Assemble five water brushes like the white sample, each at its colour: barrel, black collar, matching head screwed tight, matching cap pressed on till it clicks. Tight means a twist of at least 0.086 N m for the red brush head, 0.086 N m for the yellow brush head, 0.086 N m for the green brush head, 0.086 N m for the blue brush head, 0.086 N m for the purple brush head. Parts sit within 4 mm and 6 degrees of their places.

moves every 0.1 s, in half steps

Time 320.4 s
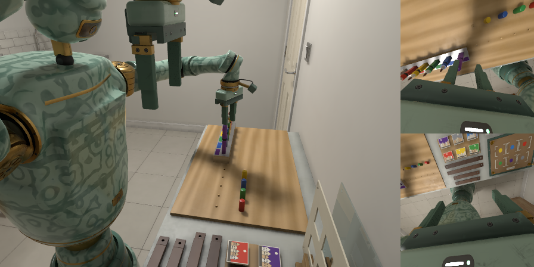C525 R486530349499600500480500402110e442500298 L527598475500600500433501425038e478555527

L523542415
L523550416
L521554419
L520558423
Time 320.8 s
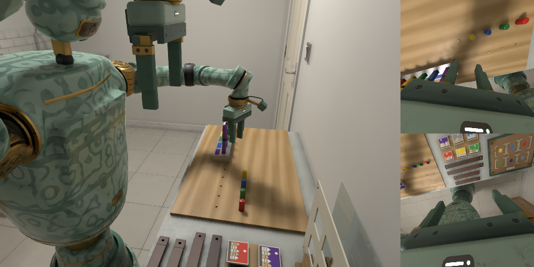C525 R486530349499600500480500402110e442500298 L532608457500600501433500425038e490560515

L520564425
L518566429
L516562437
L513558449
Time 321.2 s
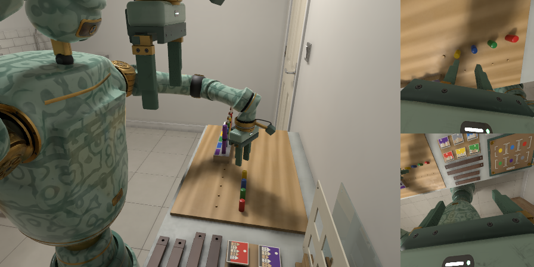C525 R486530349499600500480500402110e442500298 L536622441500600501433500425038e498569503

L508548465
L505536482
L502518494
hold
